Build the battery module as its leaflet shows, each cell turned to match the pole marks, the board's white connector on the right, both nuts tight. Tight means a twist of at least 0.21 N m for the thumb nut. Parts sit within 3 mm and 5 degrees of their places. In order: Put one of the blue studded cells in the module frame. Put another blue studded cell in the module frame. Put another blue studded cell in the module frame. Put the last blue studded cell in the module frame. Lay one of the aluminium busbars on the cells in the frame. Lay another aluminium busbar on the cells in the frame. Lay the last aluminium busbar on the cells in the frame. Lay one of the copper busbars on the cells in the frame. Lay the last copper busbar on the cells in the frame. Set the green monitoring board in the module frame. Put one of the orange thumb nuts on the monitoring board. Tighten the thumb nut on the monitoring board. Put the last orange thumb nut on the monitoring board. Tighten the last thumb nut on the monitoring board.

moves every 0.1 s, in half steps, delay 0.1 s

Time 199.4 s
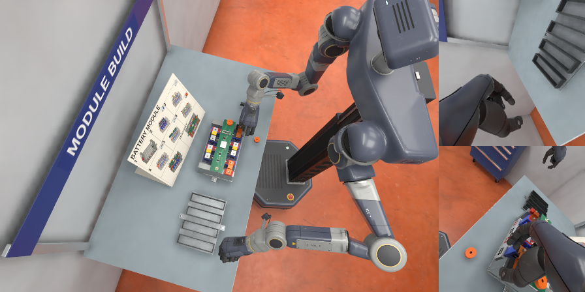C570 R553780369500600500496500400042t515518625i524575625m506575625r490540566l478539560e614762419 L524763232483580443596500472013t516473625i515434625m506457574r490460566l479461560e631698241

R538552492500428500500
R538556492500430500500
R535552494500434500500
R533546495500438500500
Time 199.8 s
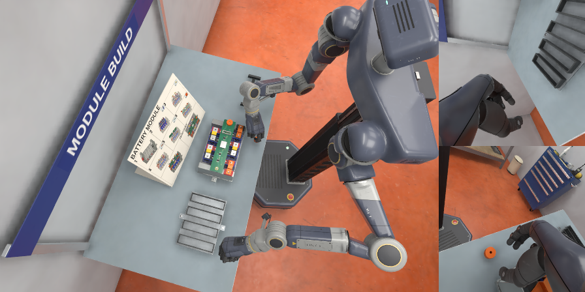C570 R561792367500600500548500412042t515518625i524575625m506575625r490540566l478539560e610761420 L524763232483580443596500472013t516473625i515434625m506457574r490460566l479461560e631698241

R527538496500450500500
R519526497500466500500
R510514500500482500500
hold
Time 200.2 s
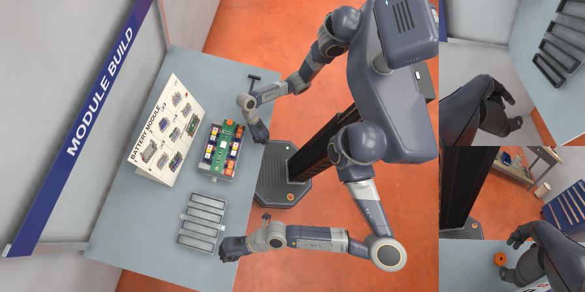C570 R564798366500600501570501428042t515518625i524575625m506575625r490540566l478539560e607761420 L524763232483580443596500472013t516473625i515434625m506457574r490460566l479461560e631698241

hold
R502498502500500500500
hold
R502506502498500500500
R502516502
R502526502
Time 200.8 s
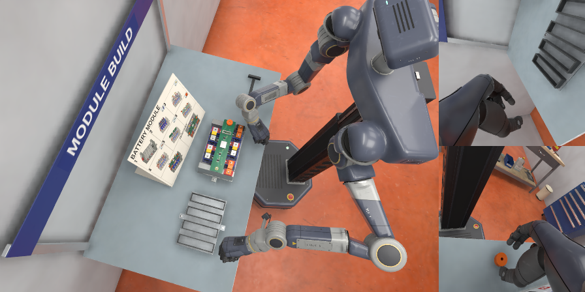C570 R564799366500600500571500429042t515518625i524575625m506575625r490540566l478539560e606761420 L524763232483580443596500472013t516473625i515434625m506457574r490460566l479461560e631698241

R500534502
R500532502
R502520502
R502510502
